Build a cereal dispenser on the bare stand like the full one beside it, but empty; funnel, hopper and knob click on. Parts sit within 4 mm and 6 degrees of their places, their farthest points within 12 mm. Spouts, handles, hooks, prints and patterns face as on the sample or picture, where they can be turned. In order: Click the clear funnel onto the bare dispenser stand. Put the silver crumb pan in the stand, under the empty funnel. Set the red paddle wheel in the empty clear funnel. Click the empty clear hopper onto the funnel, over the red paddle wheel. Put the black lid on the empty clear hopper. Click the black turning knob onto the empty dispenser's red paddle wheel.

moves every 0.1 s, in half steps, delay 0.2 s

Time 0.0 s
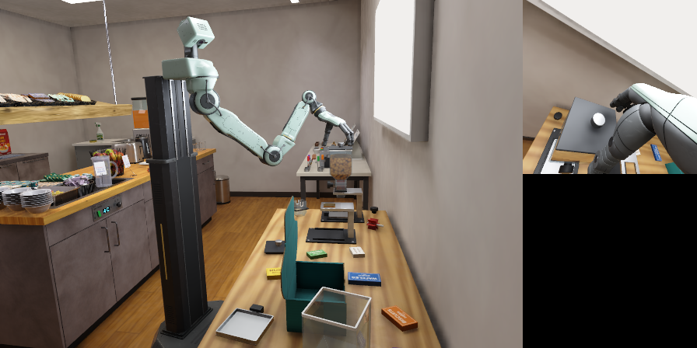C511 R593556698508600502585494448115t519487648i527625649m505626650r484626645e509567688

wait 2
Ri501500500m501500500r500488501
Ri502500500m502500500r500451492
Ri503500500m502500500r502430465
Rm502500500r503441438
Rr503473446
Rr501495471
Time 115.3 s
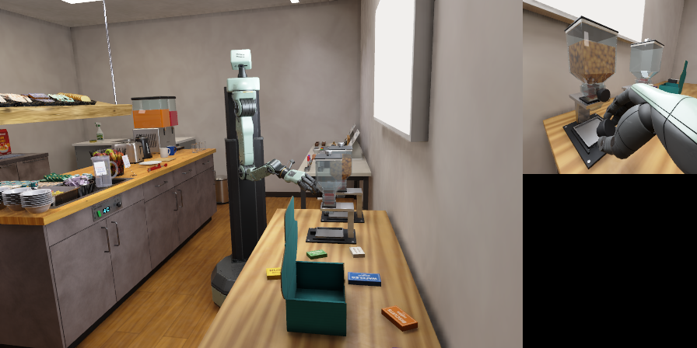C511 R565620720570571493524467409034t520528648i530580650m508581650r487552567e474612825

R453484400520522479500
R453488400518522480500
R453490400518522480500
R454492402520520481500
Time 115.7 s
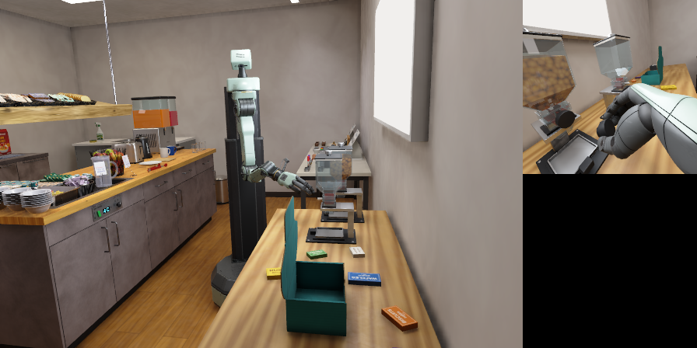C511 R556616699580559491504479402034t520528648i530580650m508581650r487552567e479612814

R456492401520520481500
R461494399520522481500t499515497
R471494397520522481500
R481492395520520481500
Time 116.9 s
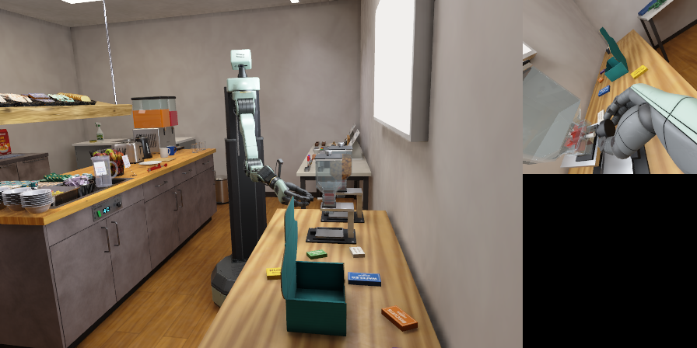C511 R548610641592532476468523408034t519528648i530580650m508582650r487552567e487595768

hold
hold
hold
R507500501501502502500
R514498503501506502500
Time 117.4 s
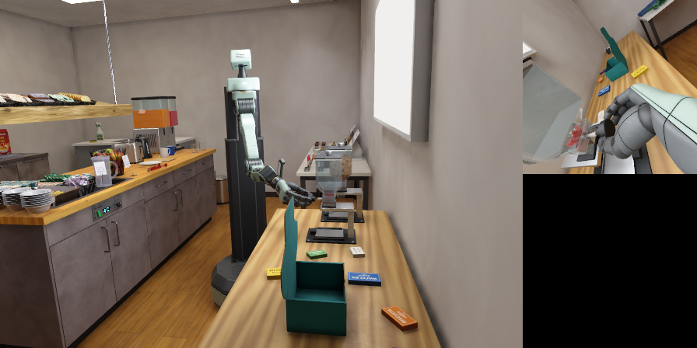C511 R549610641592532476468522408034t519528648i530580650m508582650r487552567e487595768

R518498501
R517500500500502500500
R514498497
R512500497
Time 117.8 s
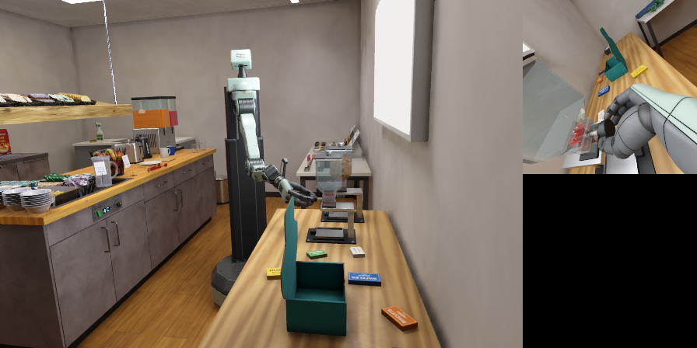C511 R552610641591533473465522409034t519528648i530580650m508582650r487552567e489596769

R508500499
hold
hold
hold
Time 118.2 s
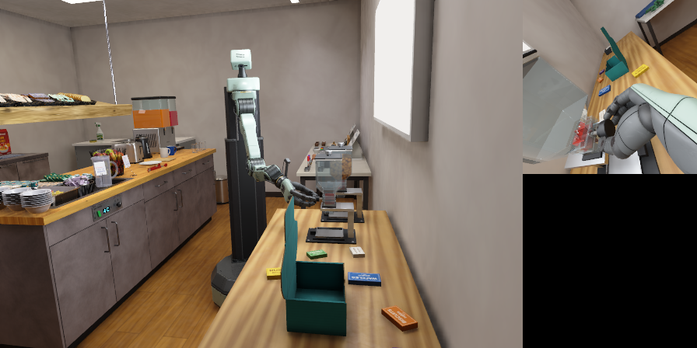C511 R554610641591533473465522409034t519528648i530580650m508582650r487552567e490595768

R504500498
R509500496
R512500497
R512500497
R514500497t501515497m500492497
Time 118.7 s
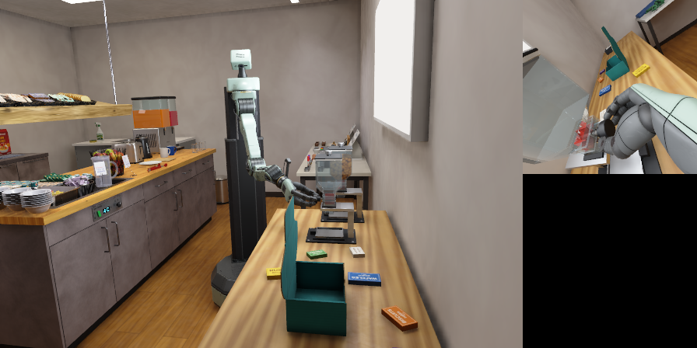C511 R555610640591533473465522409034t519528648i530580650m508582650r487552567e491595767

R516500498
hold
R512502497
R506502500t503514497
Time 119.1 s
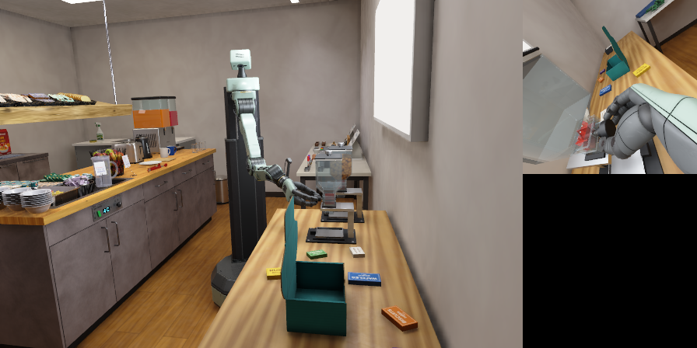C511 R556610640591533473465523409034t518528648i530580650m508582650r487552567e491594767

R501502502
R494502502
R486500503
R488500503
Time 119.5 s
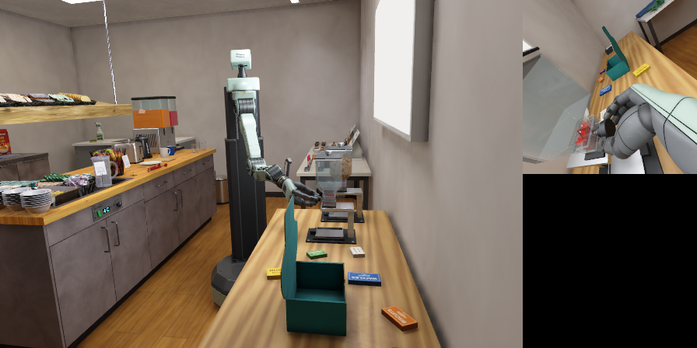C511 R555610640591533473465522409034t519528648i531580650m508582650r487552567e491595767

hold
hold
R499500498t500511498i499495498m500494498
R506500498t500504500i500498500m500498500
Rt500499500i500501500m500501500
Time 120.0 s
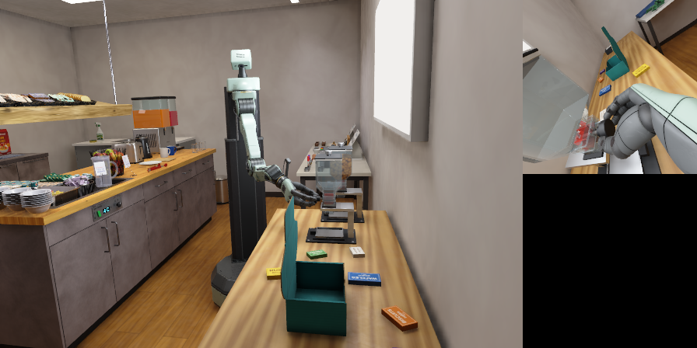C511 R554610640591533473465522409034t520528648i531581650m508582650r487552567e490595768

R504500500
Ri500501500m500501500
Rt500499500i500501500m500501500
Rt500497500i500503500m500503500
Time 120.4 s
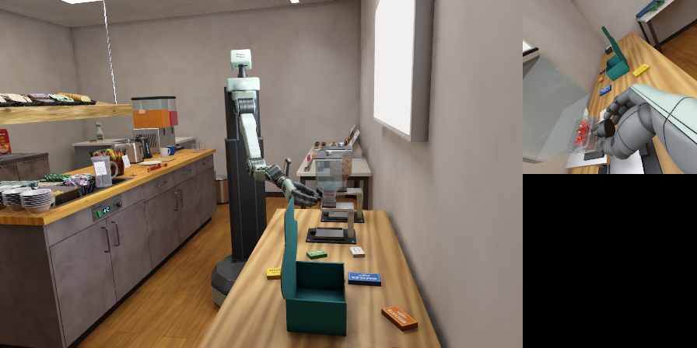C511 R555610640591533473465522409037t520526649i531582650m508583650r487552567e490595768

R497500499t500493500i500509500m500508500r500499503
R490500502t500491500i500511500m500510500r500499506
R480498504t500490500i500512500m500511500r500499506
R461498509t500490500i500511500m500510500r500499507
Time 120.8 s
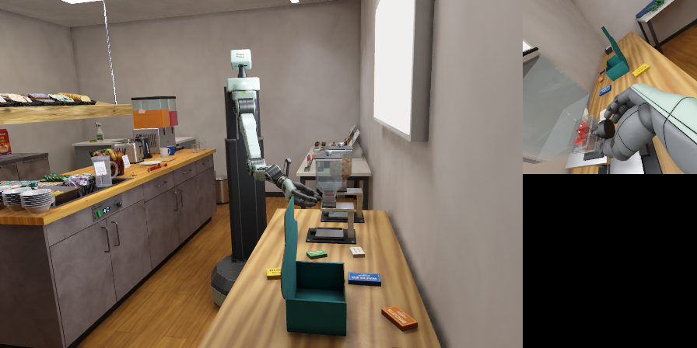C511 R555610640591533473465522409048t520522649i531588650m508589650r487551569e490595768

R442496513t500489500i500511500m500511500r500499506
R427490517t500489500i500511500m500511500r500498505
R419482520t500490500i500510500m500510500
R425482517t500495500i500506500
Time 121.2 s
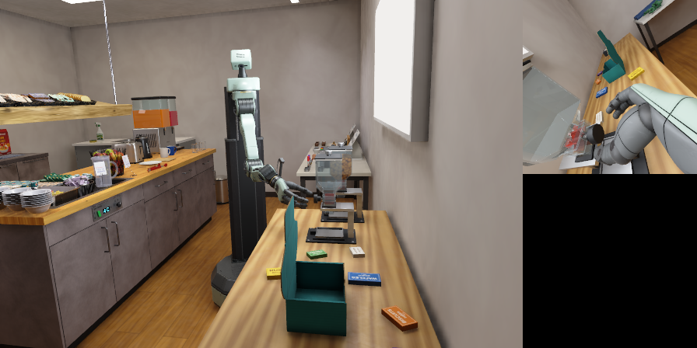C511 R545610642591533473465522409075t519508649i531603650m508603650r487549578e487597770

R437484515
R456488509
R474494504
R490496502
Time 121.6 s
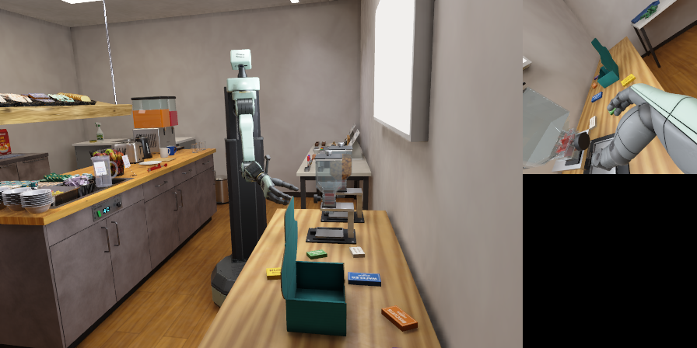C511 R529606646590533473465522409090t519502649i531610650m508611650r487548579e480600774

hold
R500500500
R500500500
hold
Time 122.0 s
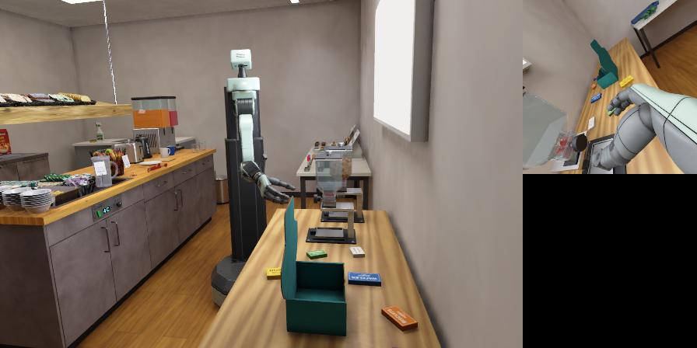C511 R527605646591533473465522409090t519502649i531610650m508611650r487548579e479600775

hold
hold
hold
hold
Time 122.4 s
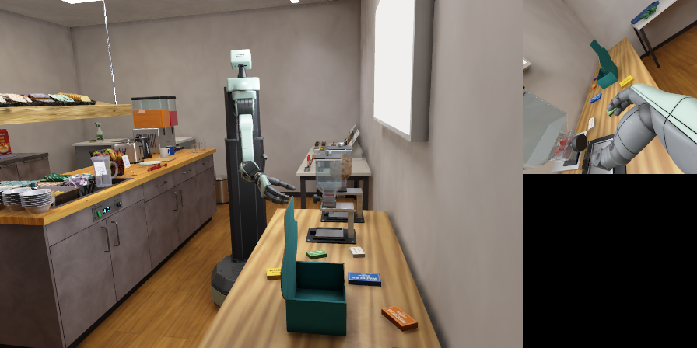C511 R527605646591533473465522409090t519502649i531610650m508611650r487548579e479600775

hold
hold
hold
hold
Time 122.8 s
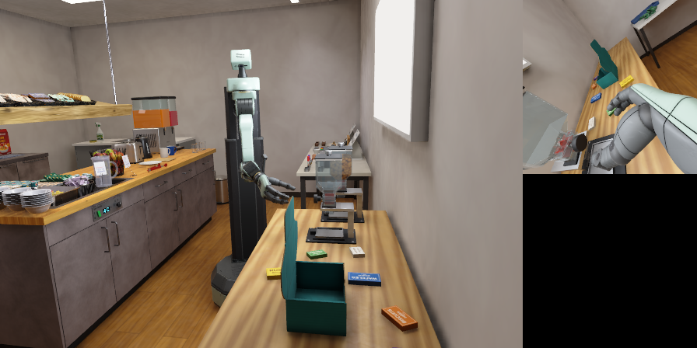C511 R527605646591533473465522409090t519502649i531610650m508611650r487548579e479600775

done
